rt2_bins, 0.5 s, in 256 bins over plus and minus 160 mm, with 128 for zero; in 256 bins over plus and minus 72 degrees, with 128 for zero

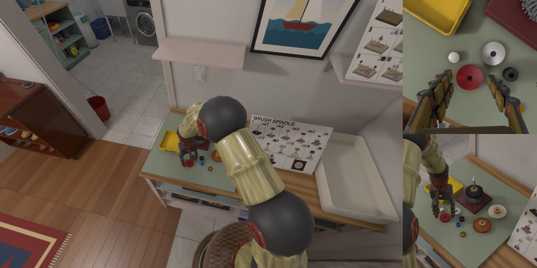R 527 287 879, 0 0 -100, 40 -92 0, 63. Camera 54 199 1769, 60 2 -80, 4 -100 0

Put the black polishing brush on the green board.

0 155 119 212 128 128 128 134
